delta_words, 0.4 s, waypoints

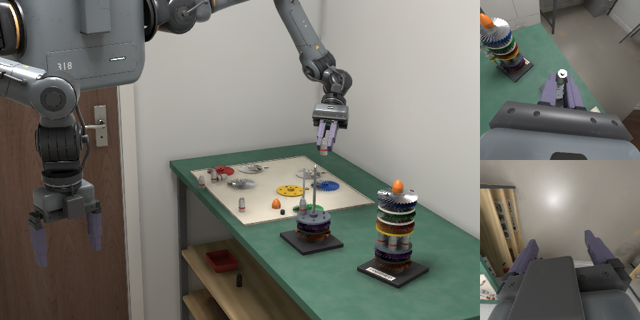R -305 584 1172, 0 100 0, -78 0 -62, 94. L 235 615 1880, -23 64 -73, -96 0 30, 18. Base. Camera 893, 0 33 94, 100 0 0

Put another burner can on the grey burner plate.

R right 0 L left 16 down 122 away 2 cw 17 close 18 B500500500
